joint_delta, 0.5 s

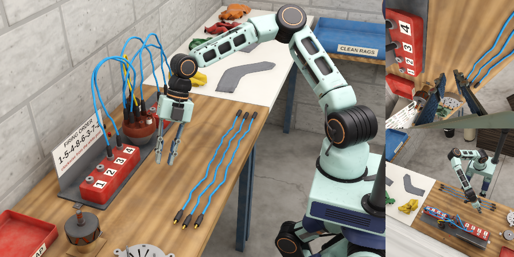R joints -136 -54 -100 101 -40 54 98, 532 177 120, 8 42 -90, -82 -49 -30, 26. Torso joints 311. Base. Camera 52 1094 924, 32 -76 -56, -93 -38 -2

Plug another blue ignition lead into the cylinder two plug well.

R518462493574580398616500
